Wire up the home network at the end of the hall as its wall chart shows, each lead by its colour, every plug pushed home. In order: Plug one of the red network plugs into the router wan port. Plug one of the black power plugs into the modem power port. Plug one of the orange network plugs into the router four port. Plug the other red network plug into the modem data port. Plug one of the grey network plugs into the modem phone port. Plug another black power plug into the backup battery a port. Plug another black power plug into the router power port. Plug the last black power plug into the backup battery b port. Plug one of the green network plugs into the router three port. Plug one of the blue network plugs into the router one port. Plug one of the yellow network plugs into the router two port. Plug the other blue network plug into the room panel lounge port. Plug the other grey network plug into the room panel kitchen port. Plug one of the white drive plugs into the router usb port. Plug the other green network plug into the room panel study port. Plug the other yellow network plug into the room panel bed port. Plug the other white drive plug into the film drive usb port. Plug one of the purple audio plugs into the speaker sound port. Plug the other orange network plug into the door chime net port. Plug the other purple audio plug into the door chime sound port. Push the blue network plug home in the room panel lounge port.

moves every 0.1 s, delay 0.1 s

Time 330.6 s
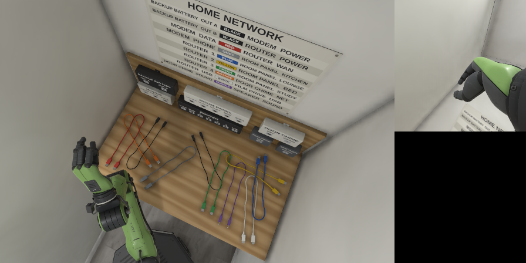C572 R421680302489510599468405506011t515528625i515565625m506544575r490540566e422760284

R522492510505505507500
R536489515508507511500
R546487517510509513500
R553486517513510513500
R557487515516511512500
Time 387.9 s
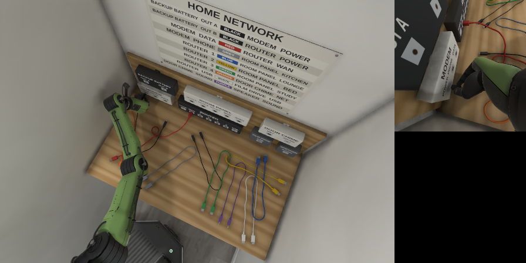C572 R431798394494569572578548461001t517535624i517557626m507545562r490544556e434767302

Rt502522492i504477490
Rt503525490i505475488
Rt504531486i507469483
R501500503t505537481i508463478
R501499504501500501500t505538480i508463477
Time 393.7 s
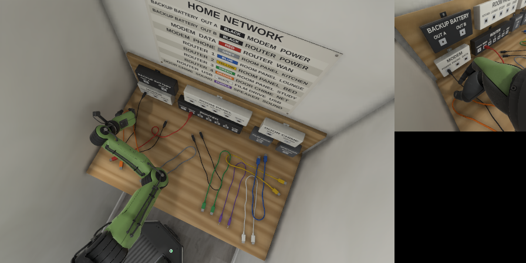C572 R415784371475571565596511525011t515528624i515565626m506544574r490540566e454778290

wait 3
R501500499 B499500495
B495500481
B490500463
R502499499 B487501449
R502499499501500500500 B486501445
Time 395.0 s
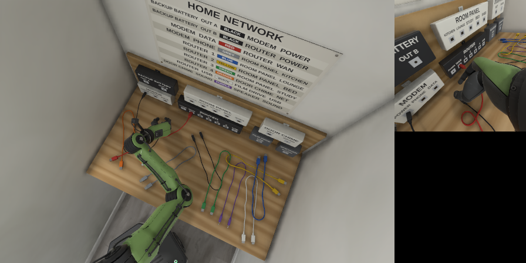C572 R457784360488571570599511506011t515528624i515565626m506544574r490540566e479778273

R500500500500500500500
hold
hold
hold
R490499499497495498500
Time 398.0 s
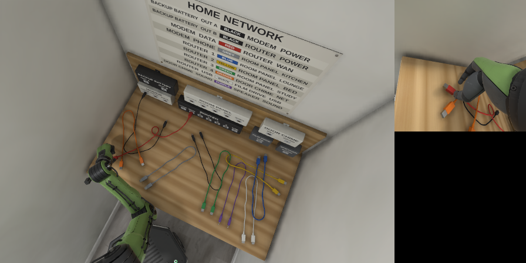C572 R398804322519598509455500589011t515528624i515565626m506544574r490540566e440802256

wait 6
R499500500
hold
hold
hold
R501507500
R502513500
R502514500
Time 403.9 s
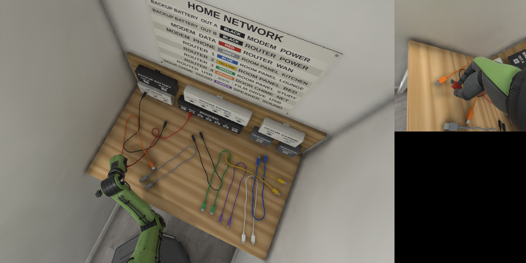C572 R415798307518598509460499591004t517533624i516558626m506546562r490543556e452802242

R503524488503498501500
R501524496500499501500
R499519499
R499513499
R500509498
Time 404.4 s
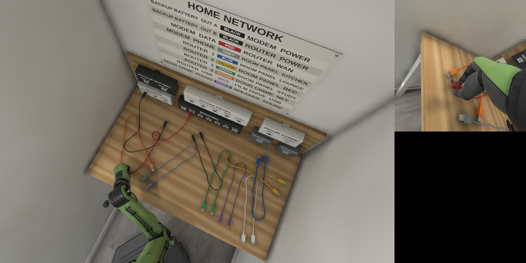C572 R416809301515598515456494589004t517533624i516558626m506546562r490543556e459807230

hold
R500502500500500500500
Rt502514496
Rt502517494i502483494
R500500500t503520493i503480493
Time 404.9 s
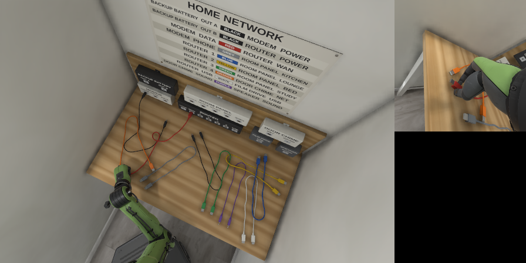C572 R416811301515598515455494589004t516533624i516559626m506546562r490543556e460807228

hold
hold
hold
hold
Rt501510497i500490496
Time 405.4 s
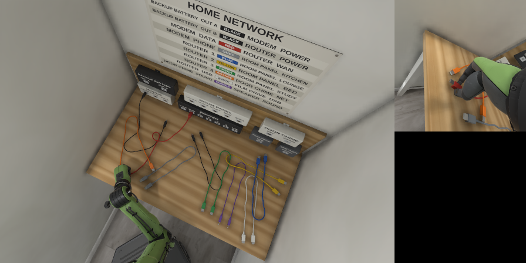C572 R416811301515598514455494589004t516533624i517558626m506546562r490543556e460807228

Rt500500499i500499500
Rt500498500i500501500
Rt501497500i501502500
Rt500497500i500503499
Rt500495500i499507499m500500502r500499502
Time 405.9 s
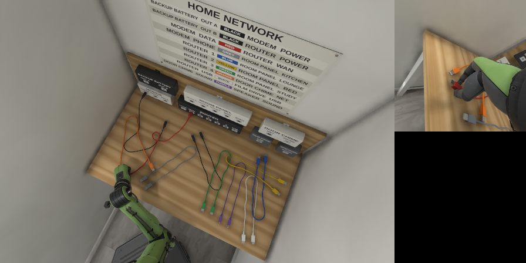C572 R416811301515598514455494589007t516531624i517561626m506546562r490543556e460807228

Rt500495500i499505499m500498506r500498506
Rt500495501i499503500m500498507r500497507
R500499500t499496501i499500500m500499508r500499506
R500496500i499499500m500499504r500500504
R500492500m500500503r500500503
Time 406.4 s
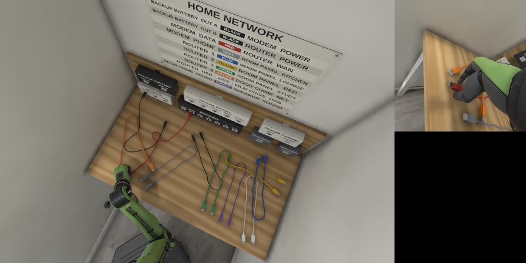C572 R416810301515598514455494589015t515525624i516567626m506543570r490540563e460807228

R499489499t500503500m500500502
R499487499t500504500
R499486499t500504500
R499490499
R499495500500500500500
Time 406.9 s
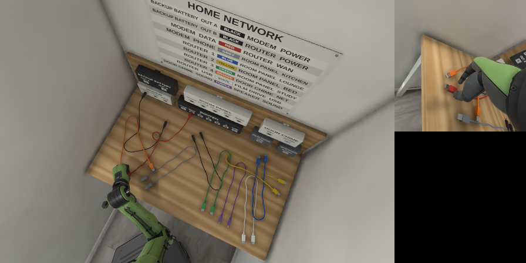C572 R416804300515598515456493589012t515528625i515566625m506543574r490540566e457806232

hold
hold
hold
R501493499
R503486498500502500500
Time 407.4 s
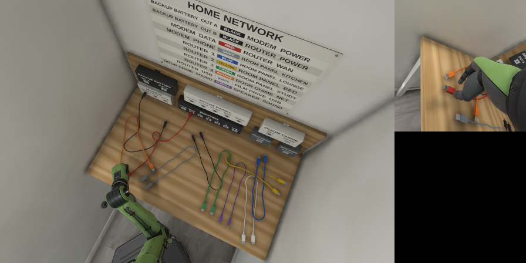C572 R416803300516598515456494589011t515528625i515566625m506543574r490540566e457806233

R509485495500507502500
R514489493499511503500
R511494495499508502500
R504497498500503501500
hold
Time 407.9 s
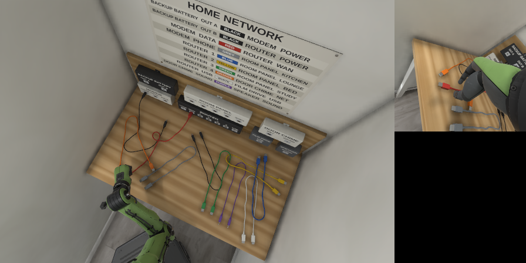C572 R420798298514598512466493594011t515528625i515566625m506543574r490540566e460804236

R500500500
hold
hold
hold
R500501500
hold
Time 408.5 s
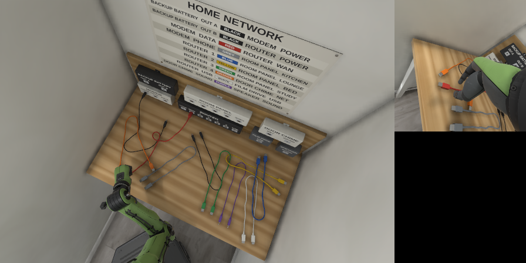C572 R420798298514598513466493594011t515528625i515566625m506543574r490540566e460804236

hold
hold
B500500504
B500500517
B500500535
B500500551
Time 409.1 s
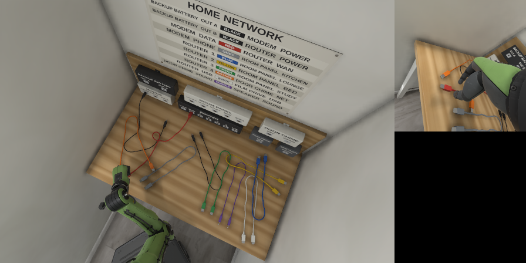C572 R416798298513598513463493593011t515528625i515566625m506543574r490540566e459804236

R498500500 B500500561
B500500566
B500500565
B500500558
B501500546
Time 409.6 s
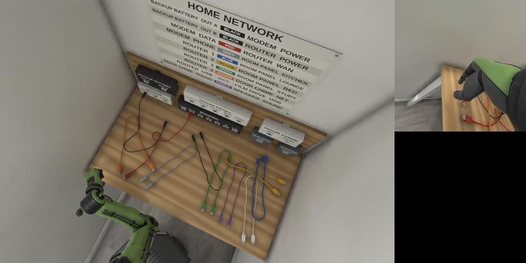C572 R386798293510598515443493582011t515528625i515566625m506543574r490540566e443804242

B501500529
R501500500 B500500512
hold
hold
hold
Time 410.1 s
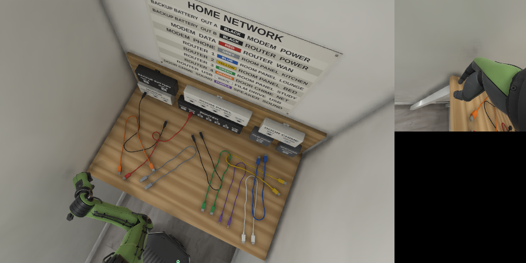C572 R378798290509598516438493578011t515528625i515566625m506543574r490540566e436804244

hold
R500500500
hold
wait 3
R500497500e500497500
R500491500e500492500
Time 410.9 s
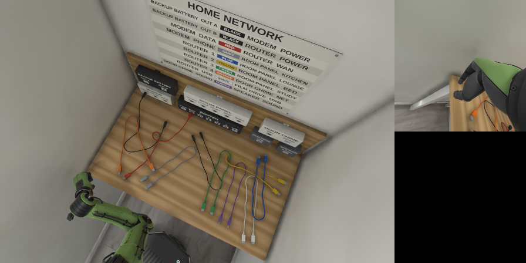C572 R378798290509598516438493578011t515528625i515566625m506543574r490540566e436804244

R500485500e500486500
R500481500e500481500
R500477500e499478501
R500472500e496477503
R500475500e497478502
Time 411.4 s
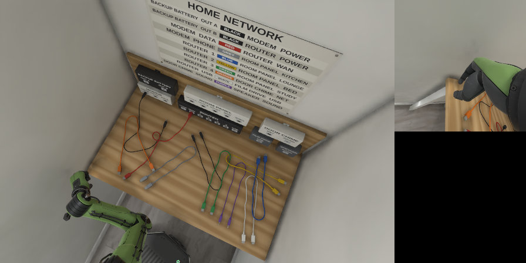C572 R378790290509598516438493578011t515528625i515566625m506543574r490540566e435796244

R500478500e499479500
R500480500e501479499
R500479500e500478500
R500479500e500479500
R500478500e500479501
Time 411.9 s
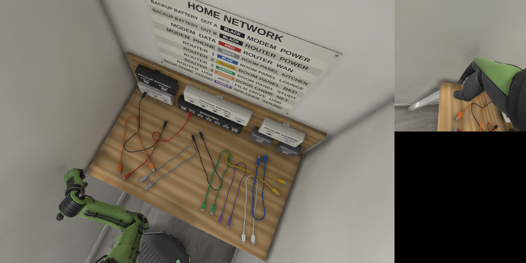C572 R378776290509598516438493578011t515528625i515566625m506543574r490540566e435782245

R500479500e500479500
R500479500e500479500
R500479500e500479500
R500479500e500479500
R500479500e501479500
